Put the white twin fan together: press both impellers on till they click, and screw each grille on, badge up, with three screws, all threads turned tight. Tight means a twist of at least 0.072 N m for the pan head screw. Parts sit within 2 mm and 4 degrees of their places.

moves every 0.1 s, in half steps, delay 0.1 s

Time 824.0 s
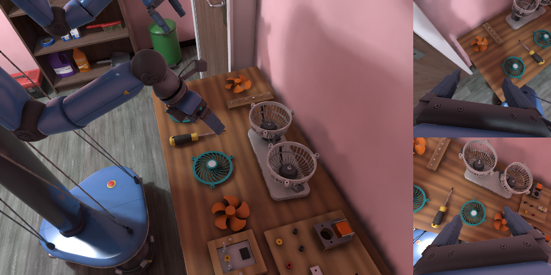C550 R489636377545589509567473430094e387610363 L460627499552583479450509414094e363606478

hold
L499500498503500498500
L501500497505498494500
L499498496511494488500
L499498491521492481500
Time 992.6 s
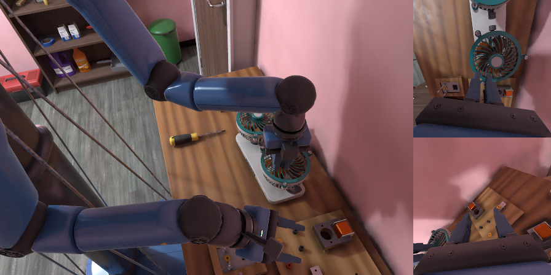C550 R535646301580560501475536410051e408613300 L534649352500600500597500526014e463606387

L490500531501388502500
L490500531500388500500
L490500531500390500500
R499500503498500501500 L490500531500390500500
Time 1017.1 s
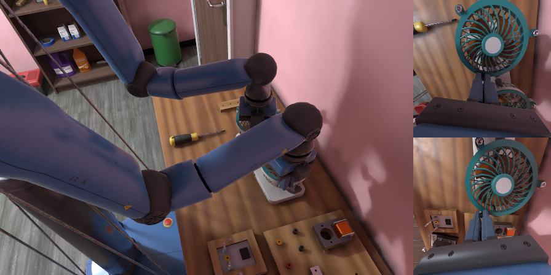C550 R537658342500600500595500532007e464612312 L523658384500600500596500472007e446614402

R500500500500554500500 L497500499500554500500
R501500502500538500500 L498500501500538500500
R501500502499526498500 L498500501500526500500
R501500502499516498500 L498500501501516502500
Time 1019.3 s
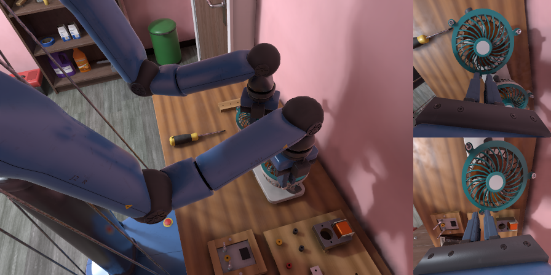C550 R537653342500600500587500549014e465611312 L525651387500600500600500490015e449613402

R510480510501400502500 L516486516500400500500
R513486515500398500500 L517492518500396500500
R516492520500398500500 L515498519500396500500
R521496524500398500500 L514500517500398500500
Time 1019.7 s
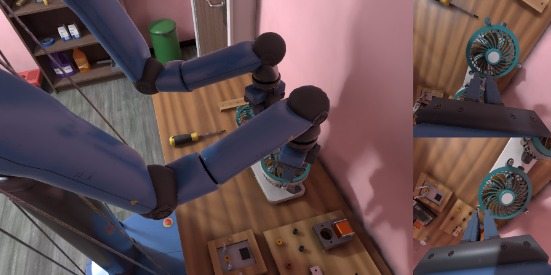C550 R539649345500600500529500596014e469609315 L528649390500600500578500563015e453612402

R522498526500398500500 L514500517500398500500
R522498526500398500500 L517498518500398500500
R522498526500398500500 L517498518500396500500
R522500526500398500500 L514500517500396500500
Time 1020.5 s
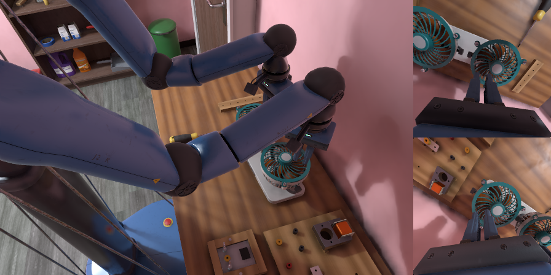C550 R550649357500600500404500529014e480602322 L535649398500600500436500577015e459610404

R519510524500398500500 L515498519500396500500
R520512523500400500500 L514500517500398500500
R519514521500402500500 L514502517500398500500
R516514520500408500500 L516508516500398500500
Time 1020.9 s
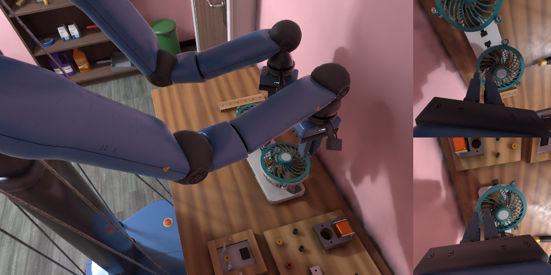C550 R554652362499600500411499454014e484598326 L539649402500600500400500509015e462608406

R515514519502418499500 L516512516502400499500
R512512514502436499500 L513516515502406499500
R508508509500456500500 L512518514500418500500
R503504505500472500500 L510516510499436498500
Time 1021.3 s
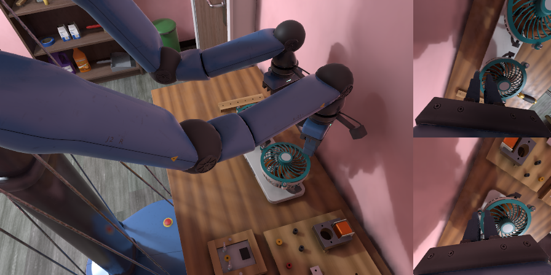C550 R557655366500600500449500414014e487595328 L542652406500600500420500440015e464607407

R502500503502486499500 L506514508499454498500
L503510505500472500500
R500498500500498500500 L501504502500486500500
hold
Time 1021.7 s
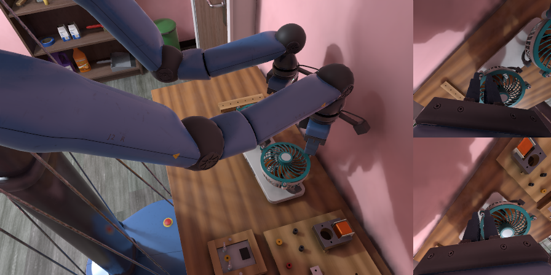C550 R558655366500600500458500409014e488595328 L543655407500600500442500418015e464607407

hold
R499500498
hold
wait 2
R500506500 L499506503
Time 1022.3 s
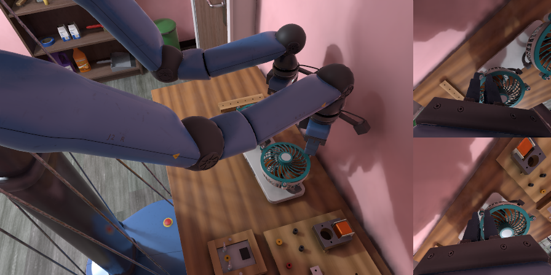C550 R558655366500600500459500409014e488595328 L543655407500600499443500418015e464607407

R498510501 L499510503503500501500
R498510501 L499512503
R500510500500500500486 L500510500500500500485
R500506500 L500506500
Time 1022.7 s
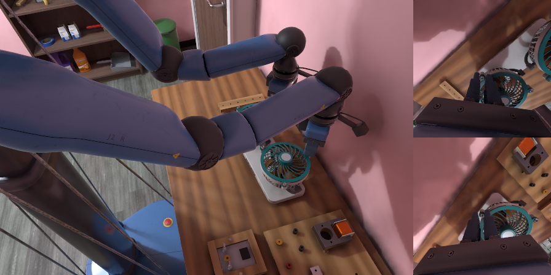C550 R558658366500600500459500409014e488595328 L543658408500600500443500418015e464607407

hold
hold
hold
hold
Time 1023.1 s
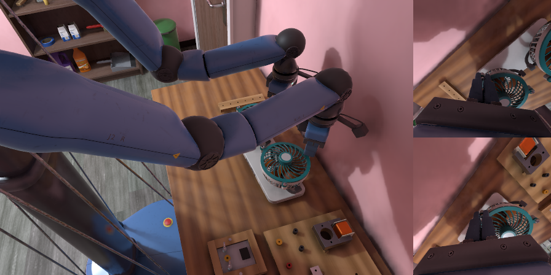C550 R558658366500600500459500409008e488595328 L544658408500600500443500418008e464607407

R500500500500508500500 L498498501500508500500
R500500500500550500500 L498498501500548500500
R500500500499594498500 L500498500500592500500
R500500500499614498500 L500498500500612500500
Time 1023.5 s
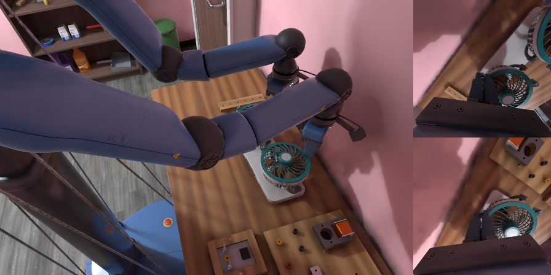C550 R558658366500600500428500430008e487595328 L544658408500600500417500444008e464607407

R500500500500618500500 L498498501500618500500
R500500500500618500500 L498498501500618500500
R500500500500616500500 L497498499500616500500
R500500500500616500500 L497498499500618500500
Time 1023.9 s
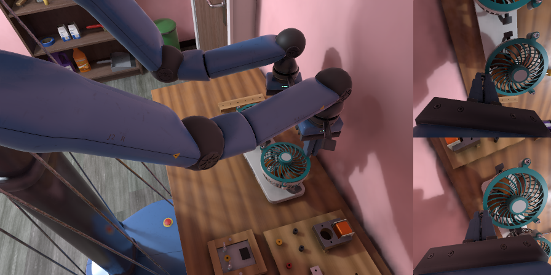C550 R558658366500600500401500512008e488595328 L544658408500600500404500529008e464607407

R500500500500618500500 L497498499500618500500
R500500500499618498500 L497498499500616500500
R500500500499616498500 L497498499500618500500
R500500500502616499500 L498498501501618502500
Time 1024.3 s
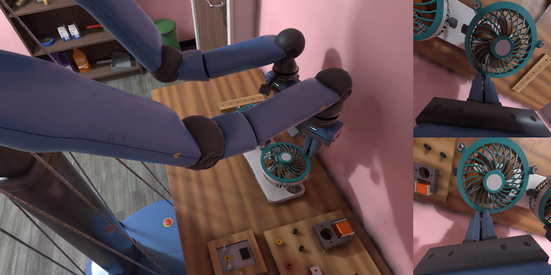C550 R558658366500600500448500585008e488595328 L544658408501600500463500593008e464607407

R500500500502618499500 L498498501501616502500
R500500500500616500500 L498498501500616500500
R500500500500616500500 L498498501500618500500
R498500501500618500500 L498498501501616502500
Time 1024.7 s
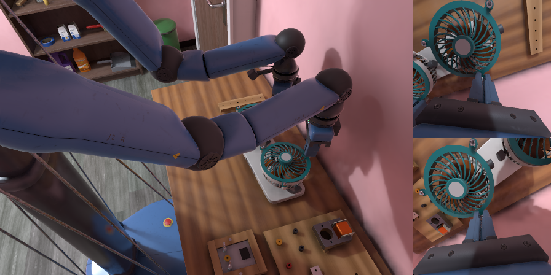C550 R558658366500600500534500594008e488595328 L544658408501600500550500587008e464607407

R500500500500618500500 L498498501501616502500
R500500500500616500500 L498498501500618500500
R500500500500616500500 L498498501500616500500
R500500500500618500500 L498498501500616500500
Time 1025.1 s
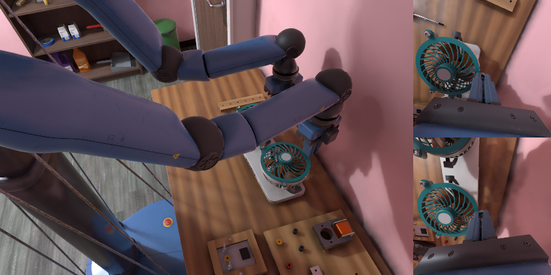C550 R558658366500600500595500532008e487595328 L544658408500600500599500516008e464607407

R500500500500610500510 L498498501500610500510
R500500500500566500506 L498498501500568500507
R500500500500522500500
hold
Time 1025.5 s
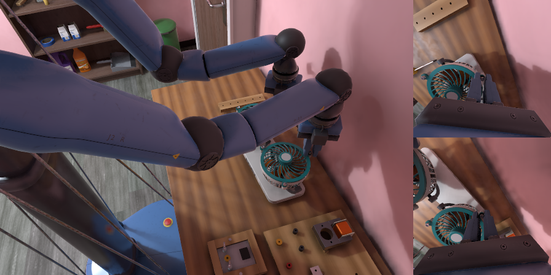C550 R558658366500600500598500481018e488595328 L543658408500600500593500464018e464607407

R498498501 L500500500500500500500
L500500500
hold
hold
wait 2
